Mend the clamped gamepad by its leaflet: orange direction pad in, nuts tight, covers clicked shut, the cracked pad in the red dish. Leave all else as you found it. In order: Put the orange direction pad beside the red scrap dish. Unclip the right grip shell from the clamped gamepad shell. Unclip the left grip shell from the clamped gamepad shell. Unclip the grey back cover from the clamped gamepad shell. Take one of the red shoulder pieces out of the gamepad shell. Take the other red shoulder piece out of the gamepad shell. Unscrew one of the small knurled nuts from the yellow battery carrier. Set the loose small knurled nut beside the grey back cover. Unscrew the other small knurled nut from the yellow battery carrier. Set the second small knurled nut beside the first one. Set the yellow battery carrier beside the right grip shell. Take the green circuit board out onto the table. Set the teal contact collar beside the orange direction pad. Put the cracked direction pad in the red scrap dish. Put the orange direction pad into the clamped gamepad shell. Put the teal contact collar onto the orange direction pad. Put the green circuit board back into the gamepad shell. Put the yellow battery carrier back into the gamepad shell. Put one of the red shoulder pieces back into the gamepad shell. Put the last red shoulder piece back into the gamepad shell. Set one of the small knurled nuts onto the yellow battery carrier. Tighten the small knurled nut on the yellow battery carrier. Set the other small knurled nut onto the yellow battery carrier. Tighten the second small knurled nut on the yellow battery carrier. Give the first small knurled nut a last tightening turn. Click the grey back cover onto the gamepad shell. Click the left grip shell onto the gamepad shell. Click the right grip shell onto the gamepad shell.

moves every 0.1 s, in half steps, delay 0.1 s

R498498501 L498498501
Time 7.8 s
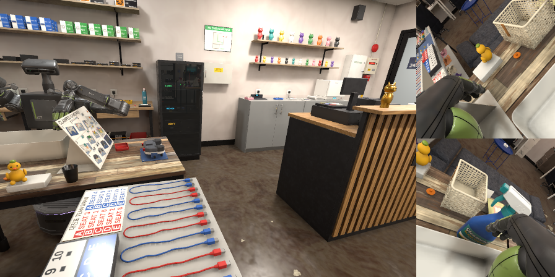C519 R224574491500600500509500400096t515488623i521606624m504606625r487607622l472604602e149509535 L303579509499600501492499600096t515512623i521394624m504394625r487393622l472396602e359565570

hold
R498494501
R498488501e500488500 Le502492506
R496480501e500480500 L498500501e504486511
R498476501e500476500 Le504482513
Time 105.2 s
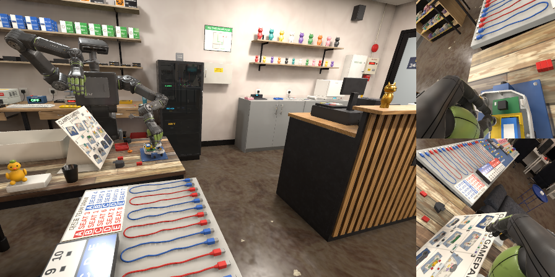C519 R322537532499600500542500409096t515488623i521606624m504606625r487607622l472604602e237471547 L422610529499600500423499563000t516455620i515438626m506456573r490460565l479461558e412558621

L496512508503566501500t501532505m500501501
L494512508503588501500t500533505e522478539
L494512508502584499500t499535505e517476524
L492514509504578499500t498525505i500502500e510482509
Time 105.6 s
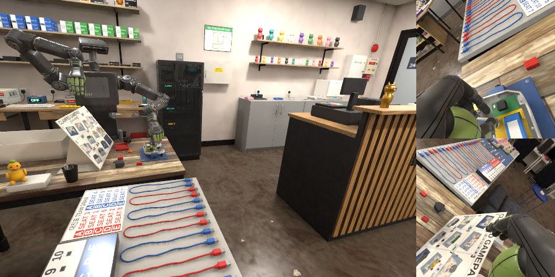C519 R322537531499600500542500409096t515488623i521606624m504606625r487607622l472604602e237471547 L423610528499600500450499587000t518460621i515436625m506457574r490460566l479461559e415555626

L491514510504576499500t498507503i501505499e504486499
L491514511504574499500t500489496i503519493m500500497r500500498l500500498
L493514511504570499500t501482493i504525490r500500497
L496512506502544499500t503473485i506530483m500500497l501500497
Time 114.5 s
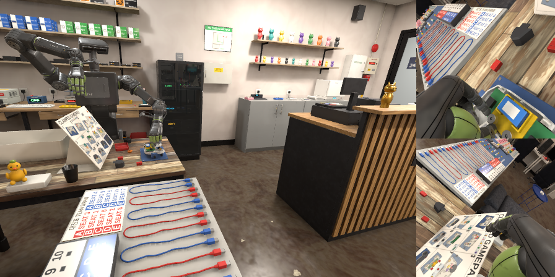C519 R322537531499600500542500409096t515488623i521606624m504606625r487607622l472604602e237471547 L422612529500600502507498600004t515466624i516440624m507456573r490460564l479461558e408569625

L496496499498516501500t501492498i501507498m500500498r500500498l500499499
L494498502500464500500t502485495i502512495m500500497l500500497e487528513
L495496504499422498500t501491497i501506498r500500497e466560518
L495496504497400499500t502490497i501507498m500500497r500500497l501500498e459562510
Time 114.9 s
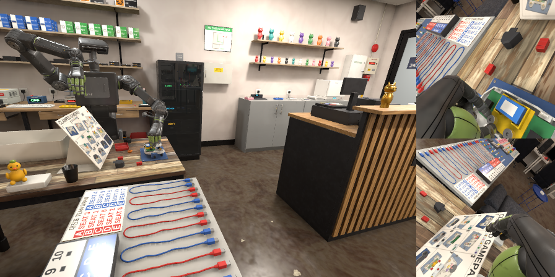C519 R322537531499600500542501409096t515488623i521606624m504606625r487607622l472604602e237471547 L422612529500600502504498600002t514466623i516442624m507456571r491460563l479461557e407569623

L497496503498394501500t504490497i501508497m500500497l501499498
L497494503499394498500t505488496i502511496m500500497r499500497l501499498
L497494503499400498500t504491497i502509497r500500498
L497494503497434499500t501497499i501503499m500500501r500499500l500501500
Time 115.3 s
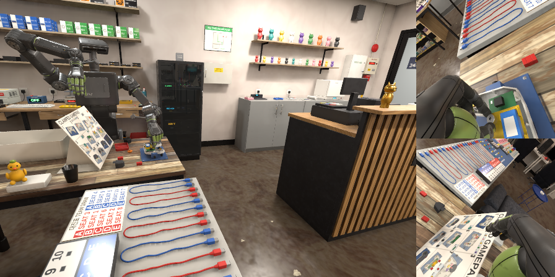C519 R322537531499600500542500409096t515488623i521606624m504606625r487607622l472604602e237471547 L422612530499600502434498575001t513464623i516442624m507456568r490460560l479460554e399580622

L498494501499480498500t499501500i499499500r500500502l500501501
L501496502501534497500t499503500i499497500
L504496501502578499500t500502500l500500501
L504496501500598500500i500499500
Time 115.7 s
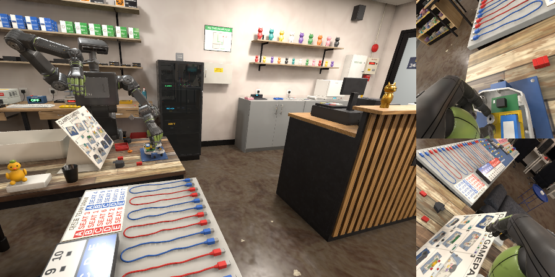C519 R322537531499600500542501409096t515488623i521606624m504606625r487607622l472604602e237471547 L422612530499600502435498576004t512467623i516439624m507456569r490460561l479461555e396581620

L503496497500602500500t503502501i500497501m499500505r500500505l500500504
L498498494500602500500t503498500i500501500m499500504r500500504
L494496494498596501500t502499501i500500501m499500504
L492494496498564501500t501498500i500501500m500500501
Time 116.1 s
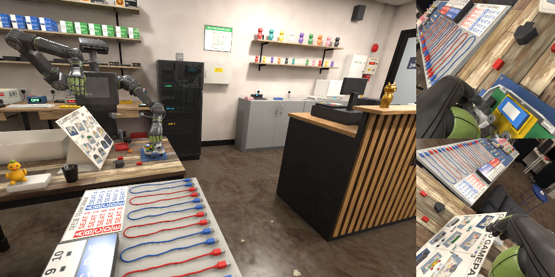C519 R322537531499600500542500409096t515488623i521606624m504606625r487607622l472604602e237471547 L422612529500600502504498600005t515467624i516438625m506456573r490460565l479461559e404574623

L491494499498522501500t501494498i501505498m500500498r500500498l500500499
L490496501501472502500t501487496i502512496m500500497r500500497l501500497
L493498504500430500500t502485496i502512496m500500497
L493496504498406501500m500500497r500500497l501499497e482536523
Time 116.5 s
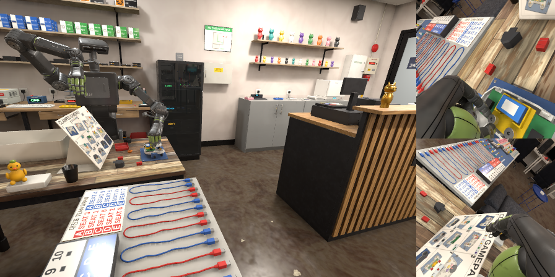C519 R322537531499600500542501409096t515488623i521606624m504606625r487607622l472604602e237471547 L422612529500600502506498600001t513465623i516443624m506456572r490460563l479461557e405572622

L493496504498398501500m500500497r500500497
L492496503497396499500t506488496i502511496m500500497l500500498
L494496502499396498500t506490497i502510497r500500498l500500498
L494496502499424498500t503496499i501504499m500500499r500500499l500500499
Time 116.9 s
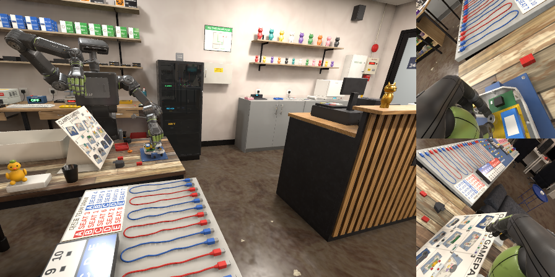C519 R322537531499600500542500409096t515488623i521606624m504606625r487607622l472604602e237471547 L422612530499600501437498578000t511463623i517442624m506456568r490460560l479460555e400579623

L496496501t500501500i500499500m500500502r500500501l500500501
Lt500503500i499498500m500500502
Lt500503500i499497500
hold
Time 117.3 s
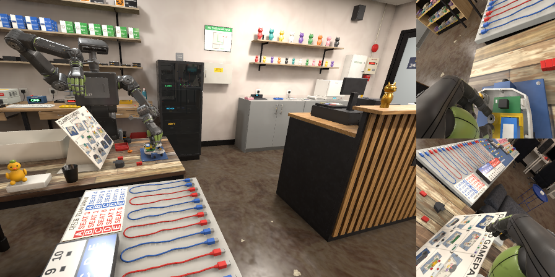C519 R322537531499600500542500409096t515488623i521606624m504606625r487607622l472604602e237471547 L422612530499600501421498561003t511465623i516440624m506456570r491460561l479460555e396581619

hold
L501498502500542500500t502503500m500500502r500500502l500500502
L503498501500584500500t503504501i499498501l500501502
L507496502500600500500m500500503l500501502
L503496497500600500500t502500501i499500501m500500503r499500504l500500503
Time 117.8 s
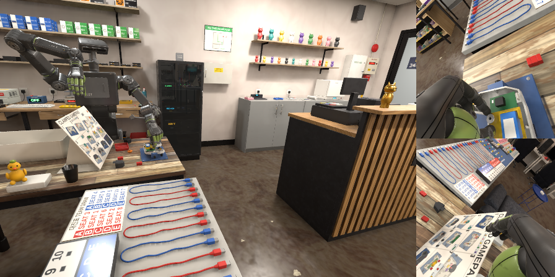C519 R322537531499600500542500409096t515488623i521606624m504606625r487607622l472604602e237471547 L422612530499600502443498582007t512469623i516438625m506456571r491460563l479461557e399579623

L498496494500598500500t502495499i500504499r499500503
L494496494500596500500t501497500i500503500
L494494496498564501500t501496499i501504499
L493494498t501493498i501508498m500500498r500500498l501500498
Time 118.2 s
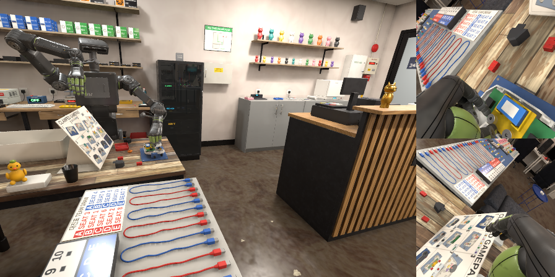C519 R322537531499600500542500409096t515488623i521606624m504606625r487607622l472604602e237471547 L422612529501600502512498599004t515467624i516440625m506456574r490460566l478461560e405572622

L492496503498472501500t502487496i502512496m500500497r500500497e487522511
L496496506500428500500t502485495i502512495m500500497l501500497e478542522
L496496506500406500500m500500497r500500497
L494496506498398501500t504488497m500500497r500500497l501500498
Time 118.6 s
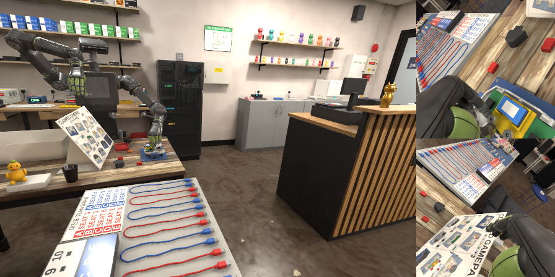C519 R322537531499600500542500409096t515488623i521606624m504606625r487607622l472604602e237471547 L422612529500600502498498600000t513465623i516443624m506456571r490460563l479461557e403575623

L493496504497394499500i502512496m500500497l501500498
L495496504499394498500t505490497i502512496r500500498l500500498
L495494504499426498500t502496499i501505499m500500499r500500499l500500499
L497494503t500501500i500499500m500500502r500500501l500500501
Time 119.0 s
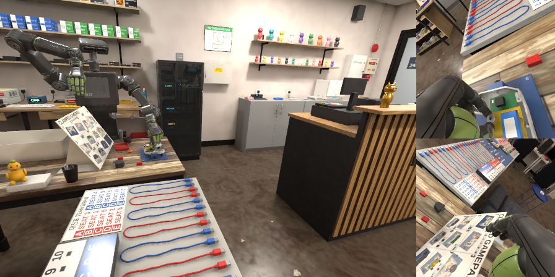C519 R322537531499600500542500409096t515488623i521606624m504606625r487607622l472604602e237471547 L422612530499600502430498571000t512464623i516442624m507456568r490460561l479460555e396582620

L501496502500524500500t500503500i500498500m500500502
L503498501500570500500i500498499
L504498499500594500500
L503498497500602500500t500498499i500502499
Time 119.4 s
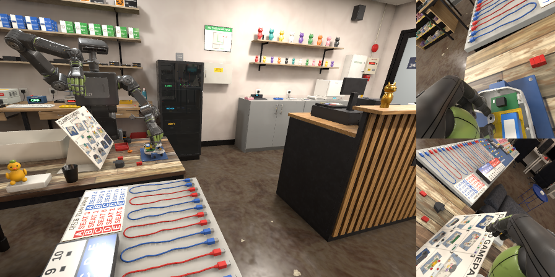C519 R322537531499600500542500409096t515488623i521606624m504606625r487607622l472604602e237471547 L422612530499600502439498579004t512466623i516440625m507456570r490460562l479460556e397581622

L498496494500604500500i500503500
L494494494500602500500t503501501i499497501m500501504r500500504l500500504
L492494496498572501500i500497501
L493494498498528501500t503495499i501503499m500500502r500499502l500500502
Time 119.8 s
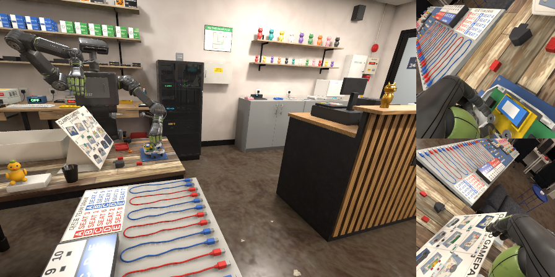C519 R322537531499600500542500409096t515488623i521606624m504606625r487607622l472604602e237471547 L422612529500600502510498599003t513466623i516440625m507456571r490460562l479461557e404573621

L494498502500476500500t502487496i501509497m500500497r500500497l501500497
L497498503500432500500t502486495i501511496r500500497l501500497
L496498506497408499500t502486496i501510497m500500497r500500497e481534525
L496496506497398499500t504487496m500500497r500500497l501499498
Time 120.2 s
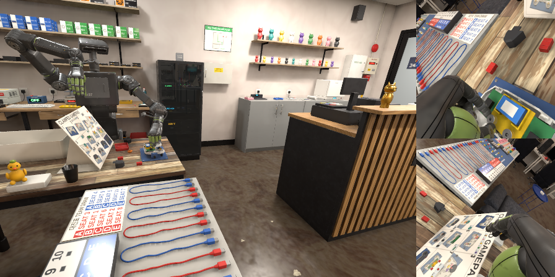C519 R322537531499600500542500409096t515488623i521606624m504606625r487607622l472604602e237471547 L422612529499600502500498600001t513465623i516442624m507456571r490460563l479461557e404574623

L495496504498396501500t505489497i502511496m500500497l501500498
L494496502499394498500l500500498
L497496503499420498500t502495499i501506499m500500499l501500500
Lt499500500i500499500m500500502r500500501l500500501
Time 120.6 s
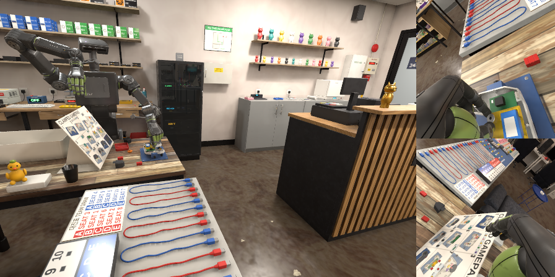C519 R322537531499600500542500409096t515488623i521606624m504606625r487607622l472604602e237471547 L422612530499600502431498573000t513464623i516442624m507456568r490460560l479460554e396581621

L501496502499518498500t500502500i500497500
L503498501500566500500l500500501
L504498501500594500500
L503498497500602500500t502502501i499497501m500500503r500500503l500500503
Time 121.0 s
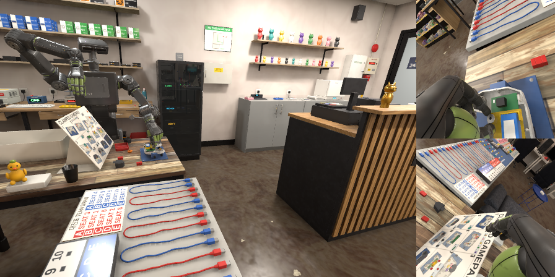C519 R322537531499600500542501409096t515488623i521606624m504606625r487607622l472604602e237471547 L422612530499600502437498578004t512466623i516439624m507456570r490460561l479460555e397581622

L500496494500602500500t503499500i500499500m499500504r500500505l500501504
L496494493500600500500t503493499i501505499m499500502r500499502l500500502
L492494496498576501500t501500500i499499500m500500502r500499502l500500502
L493494498498536501500t501496499i500502500l501500500
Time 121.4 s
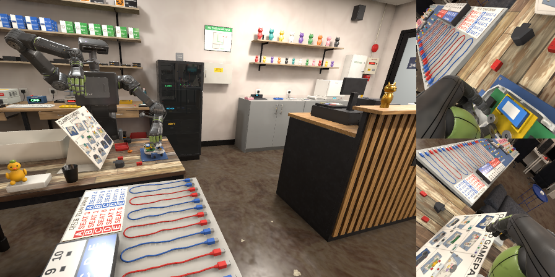C519 R322537531499600500542500409096t515488623i521606624m504606625r487607622l472604602e237471547 L422612529500600502507498600004t515466624i516439624m506456573r490460565l479461559e404573622

L494496500500486500500t501491497i500506498m500500498r500500498l500500498
L495498504500440500500t502485495i502511496m500500497l501500497
L495498504497412499500m500500497
L495496504497400499500m500500497r500500497l501499498
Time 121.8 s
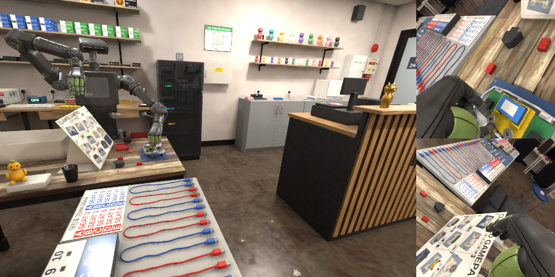C519 R322537531499600500542501409096t515488623i521606624m504606625r487607622l472604602e237471547 L422612529500600502503498600001t513465623i516442624m506456571r490460563l479461557e404573623

L495496504498396501500i501509497m500500497l500500498
L495496504500394500500t505489497m500500497r500500497l500500498
L495494504499412498500t503494498i501505498m500500499r500500499l500500499
L497494503499454498500t500499500i501501500m500500502r500500501l500500501
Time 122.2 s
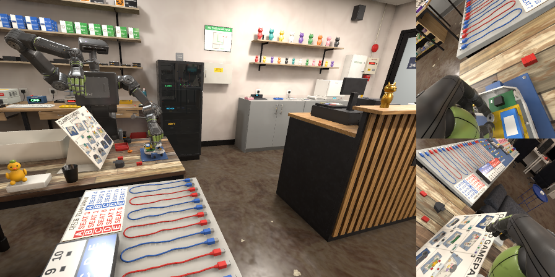C519 R322537531499600500542500409096t515488623i521606624m504606625r487607622l472604602e237471547 L422612530498600502435498576000t513463623i516441624m507456568r491460560l479460555e398580622

L501496502499506498500t499502500i500499500
L504496501499558498500r500500502
L504496499500590500500r500500501
L503498497500598500500
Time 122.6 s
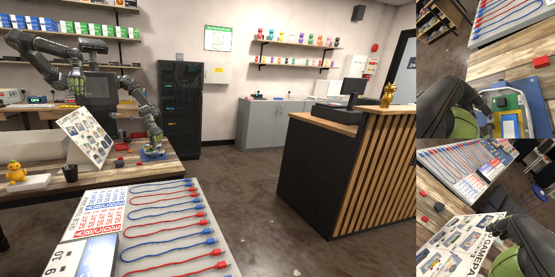C519 R322537531499600500542501409096t515488623i521606624m504606625r487607622l472604602e237471547 L422612530499600502435498576003t512465623i516439624m507456570r491460561l479460556e398580622

L501498496500598500500t503500501i499497501m500500504r499500504l500501504
L496496495500598500500t504495499i500502500m500500503r499500503l500500502e516470478
L494494494498586501500t504492498i501505499m500500498r499499498l500499499
L492494496498548501500t503487496i502511497m500500497r500500497l501499497
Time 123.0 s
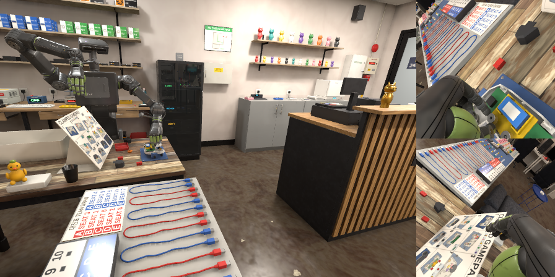C519 R322537531499600500542500409096t515488623i521606624m504606625r487607622l472604602e237471547 L422612529500600502502498600003t514465624i516438625m507457573r490460565l479461558e404573623

L494496500500502500500t502486496i502509497m500500497r500500497
L492496503500454500500t502486496i501509497m500500497r500500497l501499498e487528517
L493496504500418500500t503486496l500500498e476544523
L493496504497402499500i501509497m500500497r500499497l500500498e470544512
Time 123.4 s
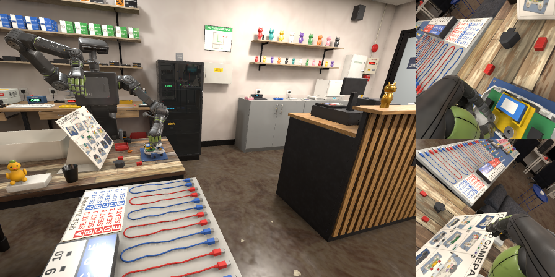C519 R322537531499600500542501409096t515488623i521606624m504606625r487607622l472604602e237471547 L422612529500600502508498600000t513463623i517442624m507456569r490460561l479460555e404574622

L492496503497396499500t506488496m500500497r500499497l500500498
L494496502497394499500m500500497l500499498
L494496502499402498500t504492498i501507498l500500499
L496494501499442498500t501498499i500502499m500500501r500500501l500500501
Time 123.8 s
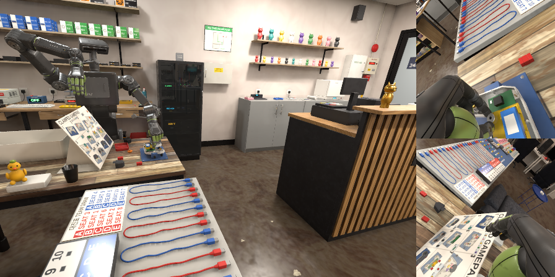C519 R322537531499600500542500409096t515488623i521606624m504606625r487607622l472604602e237471547 L422612530499600501439498579000t512463623i516442624m507456565r490459557l478459552e396582622

L498496501t500501500i500499500m500500502
L499496503t500503500i500497500
Li500497500
hold
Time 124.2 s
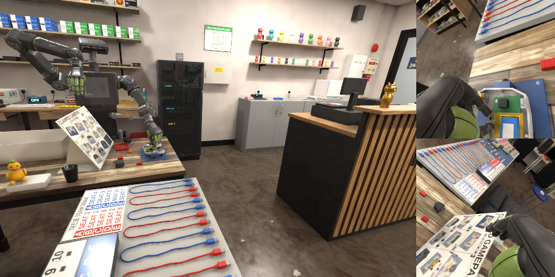C519 R322537531499600500542501409096t515488623i521606624m504606625r487607622l472604602e237471547 L422612530499600501421498562002t512465624i516440624m507456566r490459558l478459553e393583618

Lt501504500m500500502r500501502l500500501
L498498501500508500500t502504501i499499501m500501503r500500503l500500502
L502498499500546500500t502504501i499498501m500502504r500500504
L504498499500584500500t502503501m500501504r500500504l501502503
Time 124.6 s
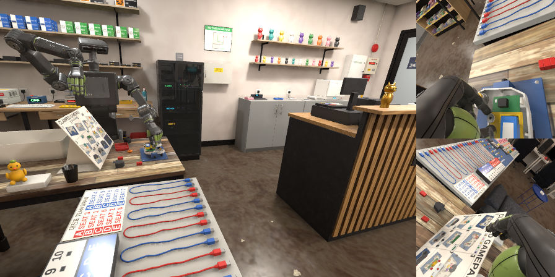C519 R322537531499600500542500409096t515488623i521606624m504606625r487607622l472604602e237471547 L421612530499600501426498567007t513469624i516437625m507457568r490459561l478459555e393583618

L506496498500600500500r500499503l501502503
L503496497500602500500t501499500m499498504r500501504l501501504
L496496495500604500500t501493498i500504499m499499502r500500502l500500502
L492496494498594501500t501488497i501509498m500499498r500500498l500499498
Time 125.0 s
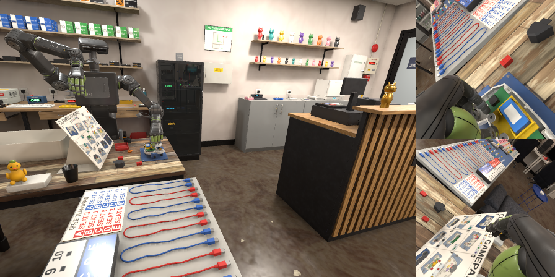C519 R322537531499600500542500409096t515488623i521606624m504606625r487607622l472604602e237471547 L423612529500600502489498599009t515470624i515436625m506457573r490460565l479461559e401577624

L494494496498554501500t500499500i500501500m500500501r500500501l500500501
L493494498498508501500t500496499i500502499m500499500r500500499l501500500
L494496502500458500500t501490497i501506498m500500498r500500498l500500499
L496498506500420500500t502486495i502510496l501500497
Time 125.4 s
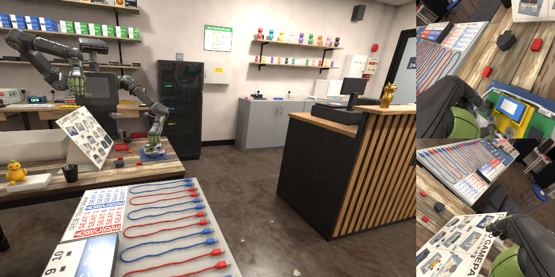C519 R322537531499600500542501409096t515488623i521606624m504606625r487607622l472604602e237471547 L422611528500600501516499599004t514467624i516441624m506456573r490460565l479461559e404573620

L496498506498404501500m500500497r500500497
L495496504497398499500t504488497i502510497m500500497r500500497l501499498
L494496502499394498500t504490497i501510497m500500497l500500498
L494496502499400498500t503492498i501508498m500500498
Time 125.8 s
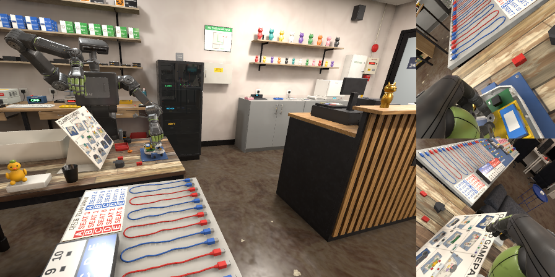C519 R322537531499600500542500409096t515488623i521606624m504606625r487607622l472604602e237471547 L422612530499600502448498586000t513463623i517442624m507456568r490459561l479460555e400579624

L495496504499438498500t501497499i500502499m500500501r500500501l500501500
L499496503499486498500t500501500i500499500m500500502l500500502
L503496501500540500500
L504498501500580500500
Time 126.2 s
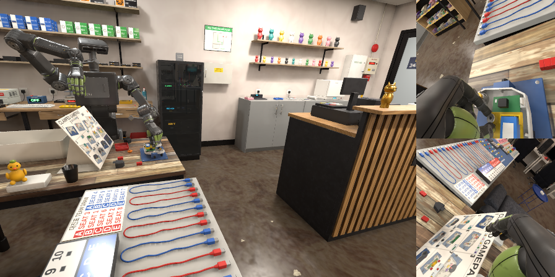C519 R322537531499600500542501409096t515488623i521606624m504606625r487607622l472604602e237471547 L422612530499600501425498566002t513465623i516440624m507456569r490460561l479461555e395582619

L504498499500598500500
L501498496500602500500t502504501i499497501m500499503r500500504l500500502
L496496493500602500500t503498500i500499500m500500505l500500503
L494494494500596500500t503492498i501506498m500500502r500500501l500500501
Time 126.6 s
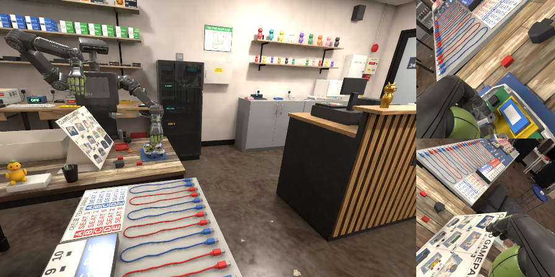C519 R322537531499600500542500409096t515488623i521606624m504606625r487607622l472604602e237471547 L422612529500600502487498599005t514467624i516439625m507456571r490460564l478461557e402576624

L494494496498560501500t502485496i502513496m500500497r500500497l501500498
L493496498498518501500m500500497
L494496502500466500500t502486495i501508497m500500497r500500497l501499498e492518513
L493496504500426500500t503486495i501508497m500500497r500500497l501499498
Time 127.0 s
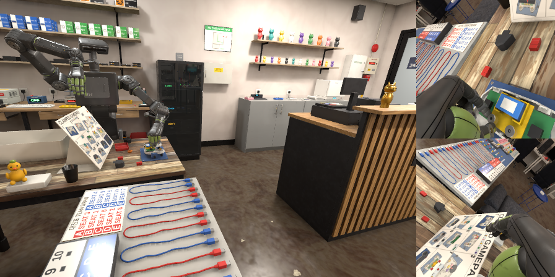C519 R322537531499600500542501409096t515488623i521606624m504606625r487607622l472604602e237471547 L422612529500600501519499598000t514464624i516443624m507456570r490460562l479461556e404572620

L493496504497404499500i501509497l500500498
L495496504497398499500t505487496m500500497r500500497l500500498
L494496502498396501500m500500497l500500498
L494496502497396499500t505490497i502509497
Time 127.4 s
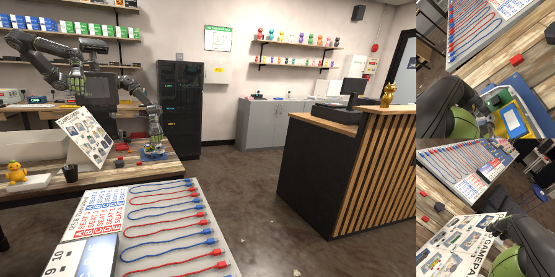C519 R322537531499600500542500409096t515488623i521606624m504606625r487607622l472604602e237471547 L422612530499600502452498588000t513463623i516442624m507456566r491460559l479460554e401578624

L494496502499428498500t502496499i501504499m499500500l501500500
L496494501499474498500t500501500i500499500m500500502r500500501l500500501
L500496500499528498500t500502500i500498500
L504498501500574500500
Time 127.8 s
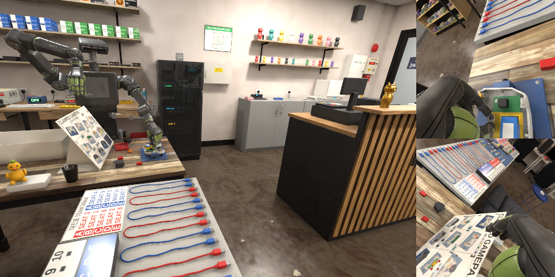C519 R322537531499600500542501409096t515488623i521606624m504606625r487607622l472604602e237471547 L422612530499600501424498565002t512465623i516440624m507456566r491460559l479460553e395582619

L504496499500596500500i500499500
L503496497500598500500t502502501i499498501m499501506r500500505l500501505
L498496494500598500500t502499500i499500500m499501507r499500507
L494496494500598500500t503491498i501506498m500500503r499500503l500500503
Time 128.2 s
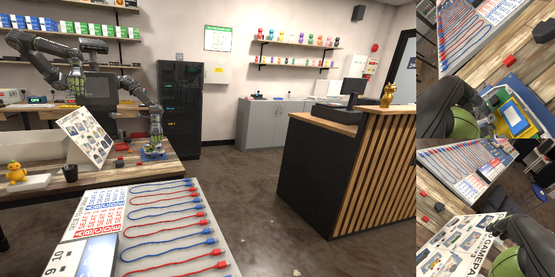C519 R322537531499600500542500409096t515488623i521606624m504606625r487607622l472604602e237471547 L422612529500600502482498598005t514467624i516438625m506457570r491460562l479461556e402577624

L492494496498572501500t502488496i501510497m500500497r500499498l501499498
Lt502486496i502510497m500500497r500500497
L494496500498480501500t502486495i501509497m500500497r500500497
L494496502499436498500m500500497r500500497l500500498
